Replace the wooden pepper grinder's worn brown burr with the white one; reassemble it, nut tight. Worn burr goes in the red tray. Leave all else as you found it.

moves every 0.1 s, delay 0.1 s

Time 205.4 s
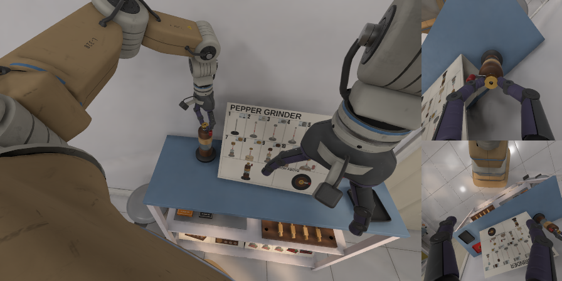C549 R540573285500600500425500566126t500426646i500574647e574499244 L496629382501600500441501581017t500516645i500483646e458533350 E541549

L498502497501520500500
L498501497500519501500
L499501497500514501500
L499501497500509501500
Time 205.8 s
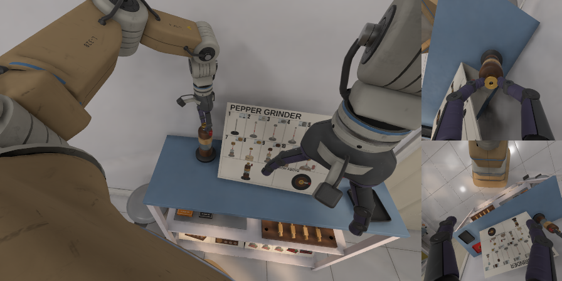C549 R540573285500600500425500566126t500426646i500574647e574499244 L496629382501600500469500595017t500516645i500482646e459532350 E541549

L498502497501507500500
L498502497500507500500
L498501497500506501500
L498501498500507501500
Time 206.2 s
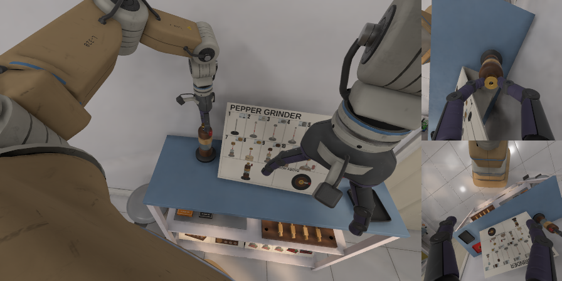C549 R540573285500600500425500566126t500426646i500574647e574499244 L496629382501600500478500598017t500516645i500483646e458531350 E541549

L498502498500512500500
L498502497500516500500
L498501497500519501500
L498501498500519501500
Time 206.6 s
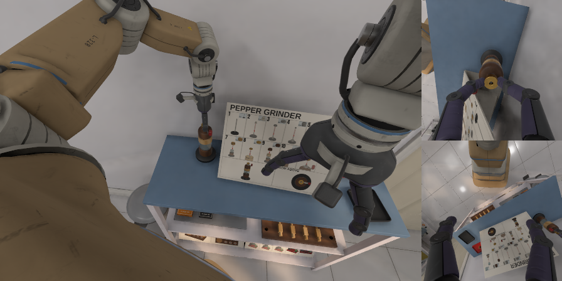C549 R540573285500600500425500566126t500426646i500574647e573499245 L496629382501600500498500600017t500516645i500483646e459530350 E541549

L498502498500519500500
L498502497501519500500
L498501497501520501500
L498502498500520501500
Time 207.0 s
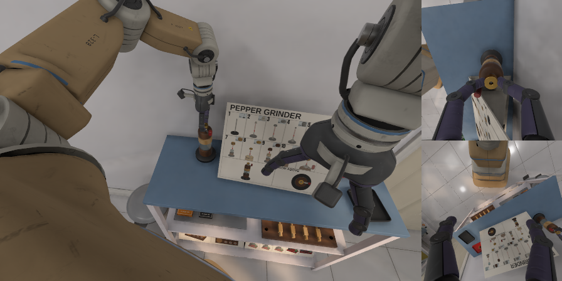C549 R540573285500600500425500566126t500426646i500574647e573499245 L496629382501600500522499597017t500516645i500483646e459530350 E541549

L498502498500520501500
L498501498500520500500
L498502498500519500500
L498502498500518500500
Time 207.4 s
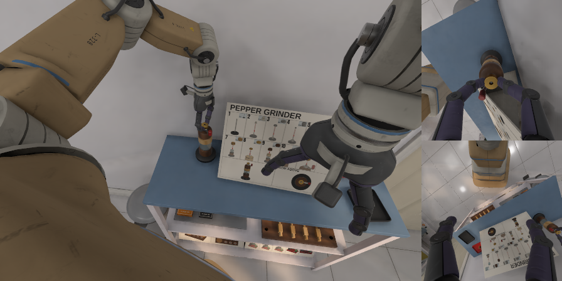C549 R540573285500600500425500566126t500426646i500574647e573499245 L496629382501600500552499585017t500516645i500483646e460528350 E541549

L498501498500514501500
L498501498500510501500
L498502498500507501500
L498502498501507500500
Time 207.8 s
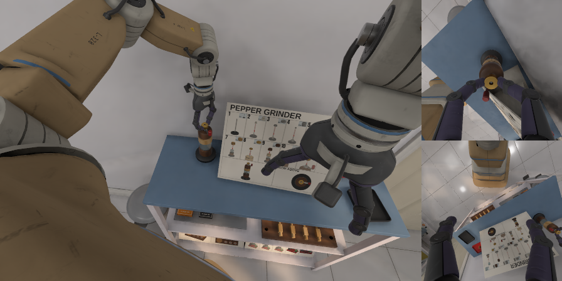C549 R540573285500600500425500566126t500426646i500574647e573499245 L496629382500600500566500575017t500516645i500483646e461528349 E541549

L498501498501507500500
L498501498500506500500
hold
L500498498500499500500
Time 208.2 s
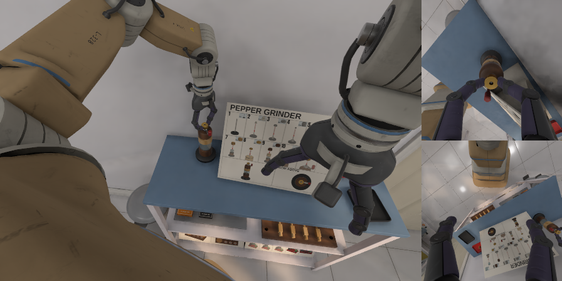C549 R540573285500600500425500566126t500426646i500574647e573499245 L496629382501600500573499568017t500516645i500483646e461527349 E541549

hold
hold
hold
hold
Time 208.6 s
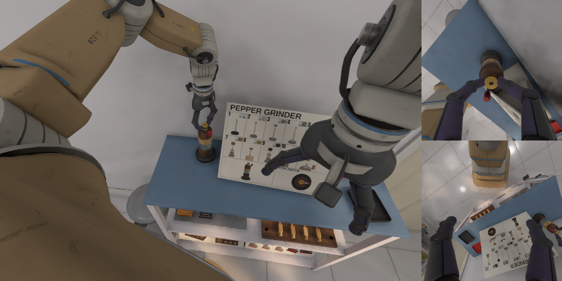C549 R540573285500600500425500566126t500426646i500574647e574499244 L496629381501600500572499569017t500516645i500483646e461527349 E541549

L500497498
L500496498
L500494498e501502500
L500493498e498504501
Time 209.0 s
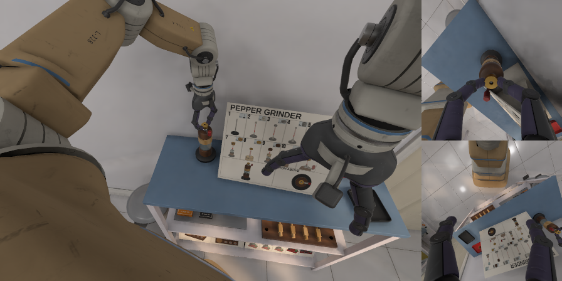C549 R540573285500600500425500566126t500426646i500574647e574499244 L496628381501600500572500569017t500516645i500483646e460527349 E541549

L500493498
hold
hold
L501492498501499500500
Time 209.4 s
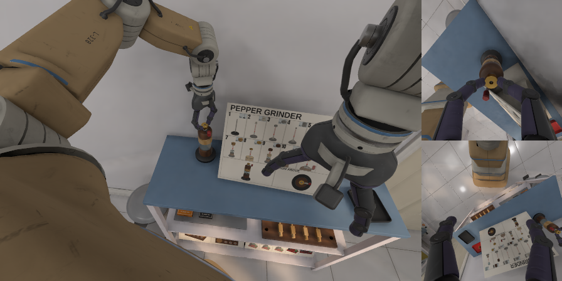C549 R540573285500600500425500566126t500426646i500574647e574499244 L496628381501600500572500569017t500516645i500483646e460528349 E541549

L500492498501495500500
L500492498500485500500e499509501
L500494498500475500500e495517503
L499495498500465500500e497516502
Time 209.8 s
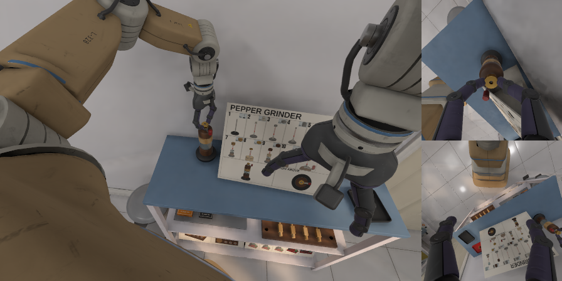C549 R540573285500600500425500566126t500426646i500574647e574499244 L496627381501600501557499582017t500516645i500482646e458531349 E541549

L499495498500457500500e499511502
L500494497500456500500e502506500
L500495497500460500500e503504500
L500495498500470500500
